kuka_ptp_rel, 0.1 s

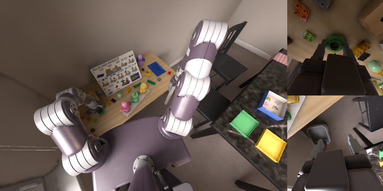R joints 36 37 5 122 1 15 -37, 334 -387 248, 0 0 -100, 0 -100 0, 80. L joints 10 52 64 45 0 19 40, 431 254 34, 0 0 -100, 77 -64 0, 58. Torso joints 830. Base. Camera 4 -21 937, 44 -15 -89, -32 -95 0

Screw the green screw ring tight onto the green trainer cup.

L: PTP_REL {A1 -0.08, A2 -0.01, A3 -0.01, A4 0.02, A5 -0.06, A6 0.04, A7 0.14}
L: GRIP(18.0)
